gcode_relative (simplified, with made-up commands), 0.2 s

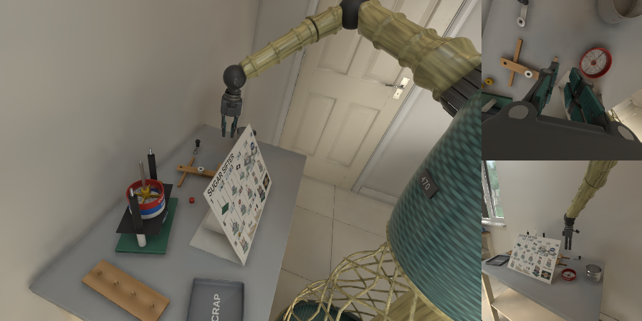R 698 -444 191, 0 0 -100, -96 -27 0, 22. Base. Camera 488 408 720, 12 -78 -61, -96 -26 14

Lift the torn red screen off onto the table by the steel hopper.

G91 G1 X11.8 Y52.5 Z13.0 A0.0 B0.0 C0.0 S21.9
